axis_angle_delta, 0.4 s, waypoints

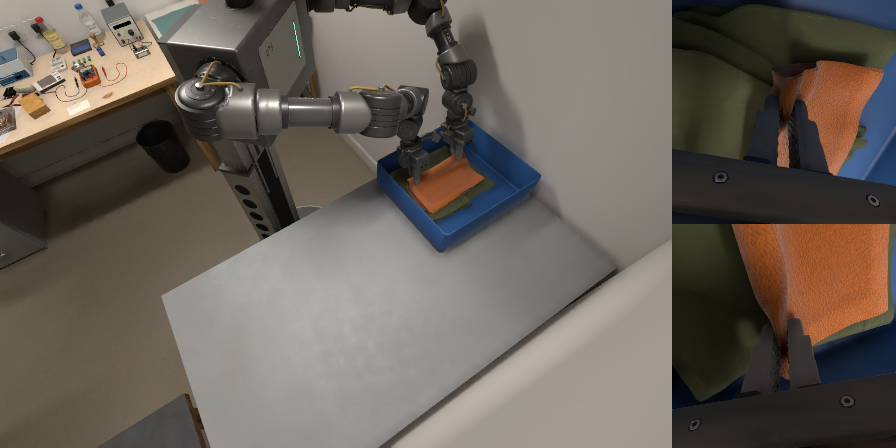R 496 52 73, 23 -20 -95, 72 -63 31, 8. L 617 190 73, 22 -20 -95, 72 -63 30, 10. Camera 548 -710 996, -24 48 -85, 95 31 -9

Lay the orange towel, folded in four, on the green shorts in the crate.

right position: -0.3 0.2 -0.7; rotation: 0.71 0.71 0.00 1.8; gripper: 0.4
left position: -0.3 0.2 -0.7; rotation: 0.76 0.65 -0.02 1.6; gripper: 0.6
